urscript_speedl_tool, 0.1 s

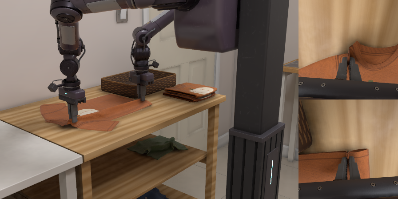R -39 490 1661, -1 100 0, 73 1 -68, 5. L -297 489 1380, -1 100 1, -73 -1 68, 5. Base. Camera 1341, 0 29 96, 100 1 0

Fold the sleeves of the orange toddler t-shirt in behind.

speedl(in_tool([-0.001, -0.004, -0.075, 0.00, 0.00, 0.00]), a=5) # right
rq_move(255) # right
speedl(in_tool([0.009, 0.002, -0.073, 0.00, 0.00, 0.00]), a=5) # left
rq_move(238) # left
set_base([0.000, 0.000, 0.00])
